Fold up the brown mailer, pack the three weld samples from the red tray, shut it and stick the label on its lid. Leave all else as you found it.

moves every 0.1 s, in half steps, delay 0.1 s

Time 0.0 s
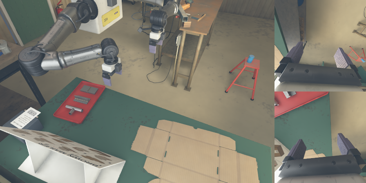C543 R470651432500600500544500590094e391609412 L529639491500600500544500590094e557601567

hold
Re499488497
Re502470494
Re503460492
Re502466494
Re501474496
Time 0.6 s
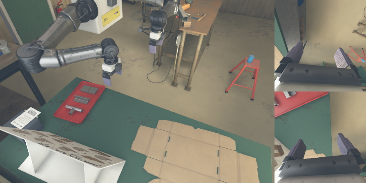C543 R470651432500600500544500590094e391604411 L529639491500600500544500590094e557601567

Re502478497
hold
Re499482497
hold
Re502482497
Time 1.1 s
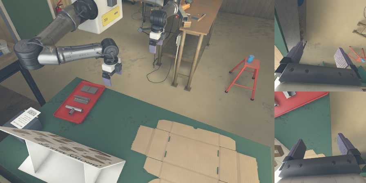C543 R469651432500600500544500590094e391599410 L529639491500600500544500590094e557601567

hold
hold
Re501490498
hold
hold
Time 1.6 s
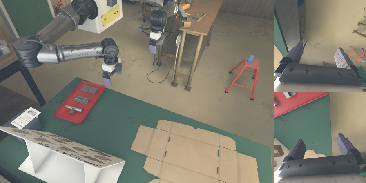C543 R470651432500600500544500590094e392596410 L528639491500600500544500590094e557601567

Re501492498 Le501502498
hold
hold
Re501490498 Le501500498
hold
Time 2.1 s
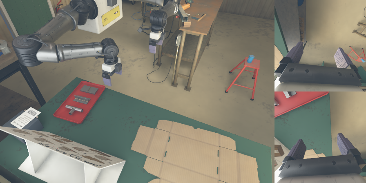C543 R469651432500600500544500590094e392594409 L529639491500600500544500590094e557601567

hold
Re503490499 Le501500498
hold
hold
hold
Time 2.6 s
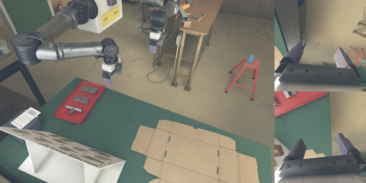C543 R470651432500600500544500590094e392592409 L529639491500600500544500590094e557601567

hold
B500500499
B503500494
B507500485
B511500474
B515500465
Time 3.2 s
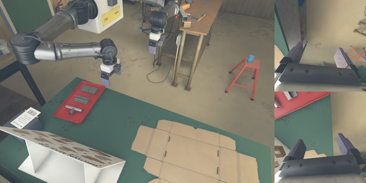C543 R468651431500600500546500589094e391592410 L528639488500600500546500589094e559601564

B519501456
B524502448
B528503440
B531504433
B533506428
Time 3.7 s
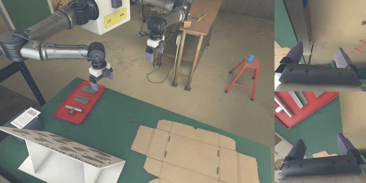C543 R455651422500600500562500579094e376592415 L525639467500600500562500579094e568601539

B535509423
B537511420
B537513417
B537516417
B536519417
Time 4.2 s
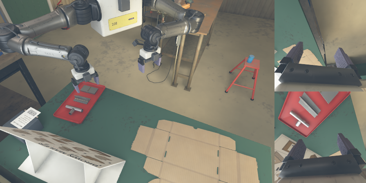C543 R436651417500600500582500558094e359592432 L516639440500600500582500558094e577601497

B534521418
B531521420
B528521424
B525522429
B521521435
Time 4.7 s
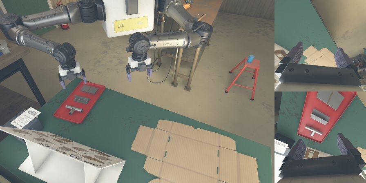C543 R419651423500600500595500532094e349592459 L502639421500600500595500531094e578601457

B518519442
B515517450
B511514458
B508511467
B504506477
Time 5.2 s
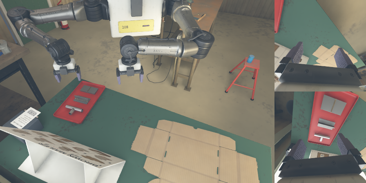C543 R411651432500600500599500513094e349592482 L492639415500600500599500513094e572601434

B501502487
hold
hold
hold
hold
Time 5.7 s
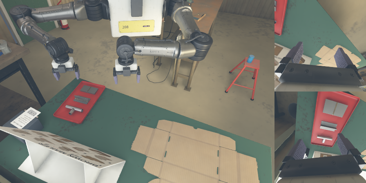C543 R409651435500600500600500510094e349592488 L489639415500600500600500510094e569601430

hold
E501500
E514506
E541517
E576530
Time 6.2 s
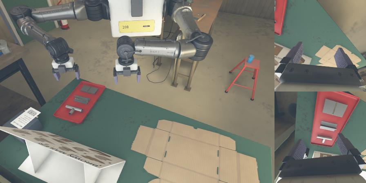C543 R409651434500600500600500510094e349592488 L490639415500600500600500510094e570601430

E605542
E620548
E615546
E592536
E557522
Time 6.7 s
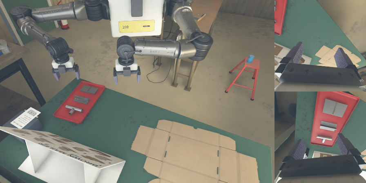C543 R409651434500600500600500510094e349592488 L490639415500600500600500510094e570601430

hold
hold
hold
hold
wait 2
R538492484500504500460 L541494481500504500460
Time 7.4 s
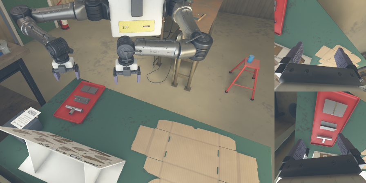C543 R409651434500600500600500510094e349592488 L490639415500600500600500510094e570601430

R578482469501508498460 L580490464499508502460
R603478458499508498460 L605486450499508502460
R600478459499510498500 L602486451501510502500
R593478463501510498460 L597488456501510502460
R593478463501510498460e557504402 L597490456499510502464
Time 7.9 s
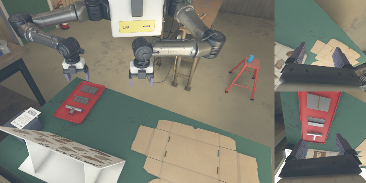C543 R428647427501600500600499504081e356595469 L509637406498600500600502503076e586600434

R596482460499508498468e564498405 L599490455500508500500
R598482460499508498500 L599490455500508500500e561486527
R595484462499510498500 L599494455499510502500
R596486460499510498500 L599496455499510502500
R598494461499510496500 L599504455501510502500
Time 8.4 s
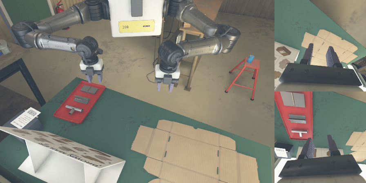C543 R452642418502600499600498495040e374595444 L534634395497600500600503495040e603597441

R598494460499508496500 L599504455499508502500
R595496462501508498500 L599506457500508500500
R598500461501510498500 L597508456500510500500
R598504461499510498500 L597512454499510502500e523494515
R596506460499510498500 L599516455499510502500
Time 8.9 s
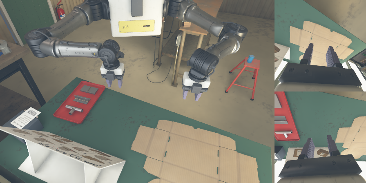C543 R478641408504600500599496486040e397597428 L561635383495600502599505486040e612598447

R595508462499510498500 L599518457499510502500
R595510462499510498500 L595522456499508502500
R595514462499508498500e597504475 L595526456499508502500
R598516461499508498500e598506481 L595526456500510500500
R596516460499510498500e600506486 L595526456500510500500
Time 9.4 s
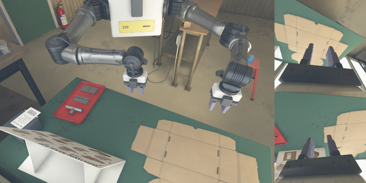C543 R504643398506600499597494478040e422599419 L587641372493600502597508478040e615598449

R591518463499510498500e594506493 L590524458499508502500
R569514473499506498500 L568520468499506502500
R545510482499504498500 L544512478498504499500
R529508486 L530510482499504498500
R529506486498502499500 L528508483
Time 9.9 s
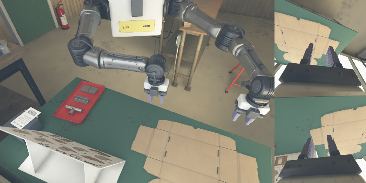C543 R525647390508600498595492471040e444600418 L607646363491600503595509471040e607598443

R533506487498504499500 L530508482500504500500
R529504488 L529508486
R517504493 L515506492
hold
L500500500
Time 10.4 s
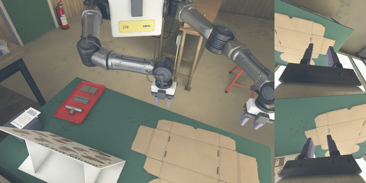C543 R532648387508600497595492469040e452601418 L615648360491600503595509469040e593597436

hold
hold
hold
R498508499e498506499 L498508499e496508499
R500522500e498520499 L498522499e496522499
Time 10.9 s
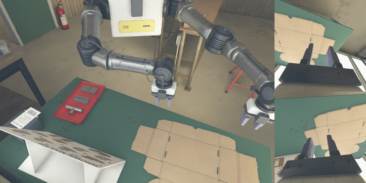C543 R532648387508600497595492469040e452601418 L615648360492600503595509469040e593597436

R500536500e500534500 L500538500e496536499
R499546502e500546500 L499548502e496544499
R500546500e500544500 L500546500e494542498
R500546500e500544500 L500546500e496542499
R500544500e500542500 L502542501e498542499
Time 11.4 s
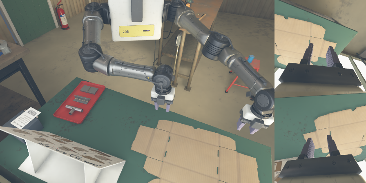C543 R532658387508600497595491469040e452610419 L614658360492600503595509469040e592605435

R500540500e500540500 L500540500e500540500
R500538500e500538500 L500538500e500538500
R500538500e500538500 L500538500e500538500
R500534500e500536500 L500534500e500536500
R500534500e500536500 L500536500e500536500
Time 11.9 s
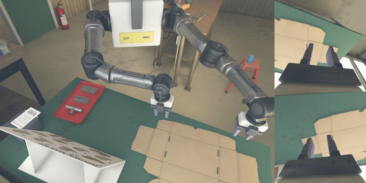C543 R532669387508600497595491469040e452621419 L614669360492600503595509469040e591616435

R500538500e500536500 L500538500e500538500
R500538500e500536500 L500536500e500538500
R500536500e500536500 L500536500e500536500
R500530500e500534500 L500532500e502534501
R500520500e498526499 L500520500e510528501
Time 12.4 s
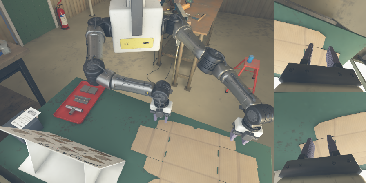C543 R532678387508600497595491469040e452630419 L614678360492600503595509469040e591626435

Le508514500
hold
hold
hold
hold
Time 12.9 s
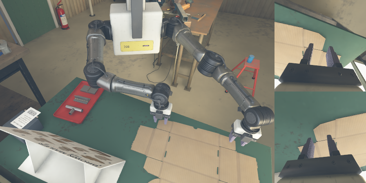C543 R532681387508600497595491469040e452633418 L614681360492600503595509469040e592629436

R504500501 L505502504
R510500503500498500500 L512500508500498500500 B500500496
R520500504501496498500 L523500515500496500500 B500500491
R527500506500494500500 L531500522500494500500 B500500486
R531500509500494500500 L540500528500494500500 B500500483
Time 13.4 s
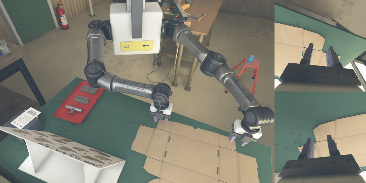C543 R532681387508600497595491469040e452633419 L615681360492600503595508469040e598631438

R537500510500494500500 L543500531500494500500 B500500481
R537502510500492500500 L546500531500492500500 B500500480
R537500509500492500500 L542500529500492500500 B500500481
R531500507500494500500 L537502527500494502500 B500500483
R523500505500496500500 L528502520500496502500 B500500487
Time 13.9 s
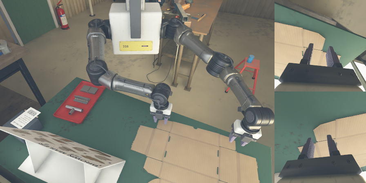C543 R532681387508600497595491469040e454634424 L615681360492600503595508469040e606633439

R516502503500496500500 L518500512500496500500 B500500491
R506500501 L507500505
hold
L502500500
hold
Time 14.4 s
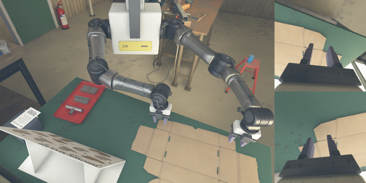C543 R531681387508600497595491469040e455634425 L614681359492600503595509469040e609634439

hold
hold
R500526498 L496526499
R501550496 L492550499
R500552500 L492552500
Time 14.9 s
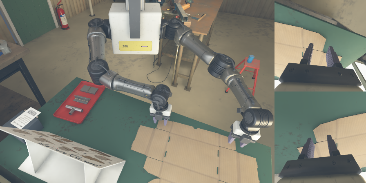C543 R531684386508600497595491469040e455634426 L614684359492600503595509469040e608635439

R498536500 L496534501
R500518498 L500518498
hold
hold
R509506496 L491508502
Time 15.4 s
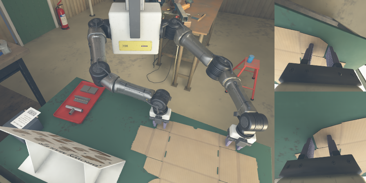C543 R531689387507600498595492469040e456638426 L613689359492600503595508469039e607638439

R515502495 L483504505
R513496498 L480498510
R496490509 L480492521
R484488519498496498500 L473490534501498504500
R479492527498494498500 L469496543501494504500
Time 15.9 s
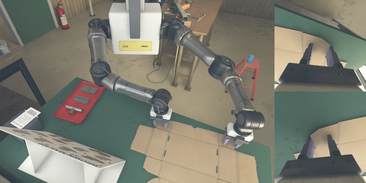C543 R531689387507600497595492469041e457638426 L610688362493600502595507469041e611639442

R476496530500494498500 L466498549502494502500
R474500532500492498500 L466500551502494502500
R472500529500492498500e454500497 L464500552502494502500
R472498529500492498500e454496497 L464502552502494502500e536498537
R472496529500492498500 L464500552501492504500e534498537
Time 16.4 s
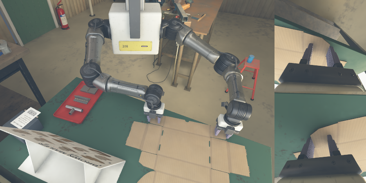C543 R523688394507600498597492475041e445639425 L604688374493600502597507475042e622642453

R472498529500492498500 L464500552501492504500
R470500529500492498500 L463502554502492502500
R470500529500490498500 L461500554502492502500
R470500527500490498500 L461500554501492504500
R470500527500490498500 L461500554499490504500
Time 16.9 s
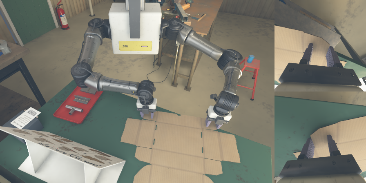C543 R514688401507600498598492483041e433639425 L596688387493600501598507483041e630642462

R471498525500490498500 L461502556502490502500
R471498525500490498500 L461500556502490502500
R471498525500488498500 L461500556501490504500
R471498525501488496500 L461500556501490504500
R471498523501488496500 L459500557502490502500
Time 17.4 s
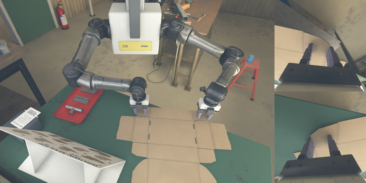C543 R505688408507600499599492492041e423639426 L588688401492600500599508493041e635642469

R469498523500488498500 L459500557502488502500
R469500523500488498500e466494508 L457500557499488504500
R472500521500486498500 L457500557499488504500
R472498519500486498500 L457500557502488502500
R474498520500486498500 L459500553502488502500
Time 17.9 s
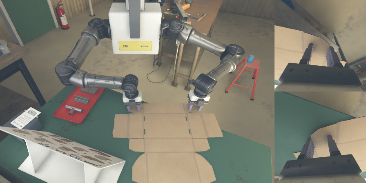C543 R496688413508600500600492503041e413639428 L579688415493600499600507503042e638641475

R483498513 L471500535501492504500
hold
L491500502
hold
hold
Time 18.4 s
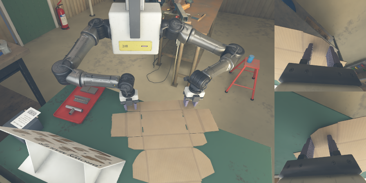C543 R492688414508600501599492508041e409639430 L575688421492600499599508508041e639642477

R520472504498500512500 L484474499500500498500
R528450503498500520500 L482452497501502496500e489486473
R500472500499500504500 L511472496e504484501
R464514499501500484500 L543514500499500506500e518488534
R459538502502500478500 L535538509500498510500e521494541
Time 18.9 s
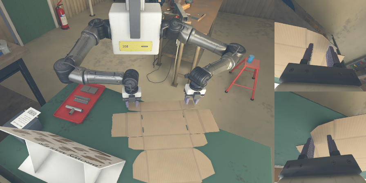C543 R493683414502600500600498507040e413634428 L577683420495600499600505507040e638639475

R489536506501500482500 L503536507500500512500
R525522499500500490500 L476522498
R542504496 L467504492499500504500
R531492500 L472490497
R513480505 L484480501
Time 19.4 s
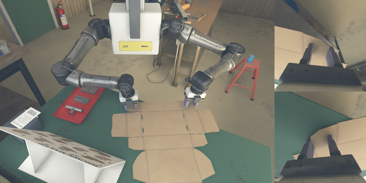C543 R493689414511599501599489507042e408640431 L576688420489599499599511508042e640641478

R519464506 L477466502
R531452506 L467454500
R546448507501498492500e529470485 L452450497499500508500
R560454507500498488500e539482485 L438456496500500512500
R570468505501500482500e539502489 L429468497499500518500
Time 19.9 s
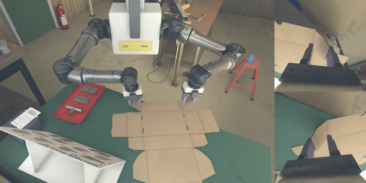C543 R500678415513599501599487508040e412635428 L569678420487599499599514507040e638639474

R578482507503500474500e536516493 L421480495497500526500
R578504507502500468500 L421502495498500532500
R570524505500500465500 L427524496500500535500
R556546504501500464500 L443546497497500536500
R540556503502500466500 L459556500497500536500
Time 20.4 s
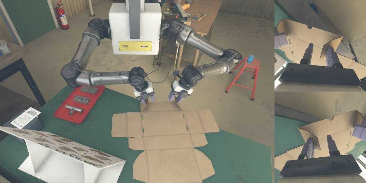C543 R519678417538593503592462507040e421641427 L549678419462593498592538507040e633645467

R520540502502500478500 L479540502498498522500
R504510501 L496510501
R490460498498500512500 L511462498501500486500
R477424494499500528500 L525424497501502472500
R458412476498500530500 L546412480502500470500
